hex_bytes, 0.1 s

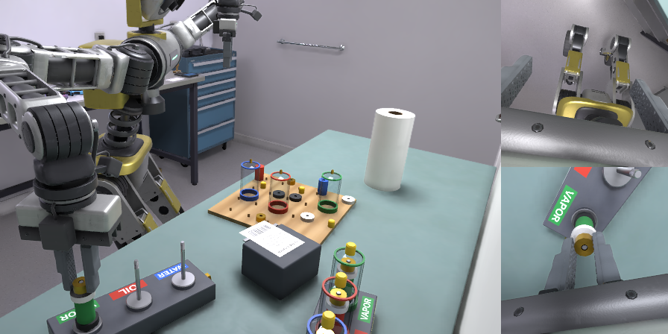R -210 361 435, 0 100 0, 100 0 -7, 20. L -61 188 1260, 0 100 0, 0 0 -100, 110. Base. Camera 476, 2 39 92, 100 -5 0

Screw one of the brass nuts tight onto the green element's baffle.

8008008007FF7FFA84E52800800800800800800000800800800
